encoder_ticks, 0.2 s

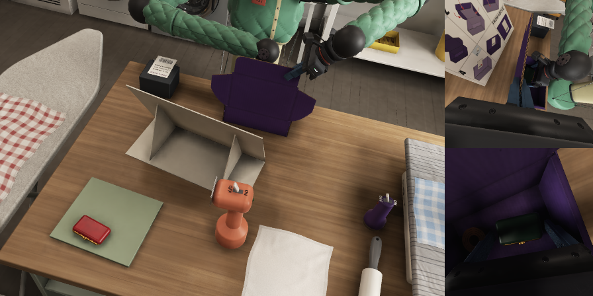R joints 98 28 -91 103 -103 91 91, 811 -17 32, 32 -10 -94, -29 -96 0, 103. L joints 124 29 -117 73 -24 72 -66, 903 76 266, -8 -64 -76, -99 13 0, 2. Torso joints 505. Base. Camera 1940 -69 1060, -66 -2 -75, -13 99 9
3163,2371,1010,3215,876,3085,3083,103,3454,2383,718,2875,1774,2867,1292,2,505,0,0,2048

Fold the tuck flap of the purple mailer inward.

3193,2369,1022,3208,908,3104,3071,103,3454,2384,718,2876,1774,2867,1291,0,506,0,0,2048
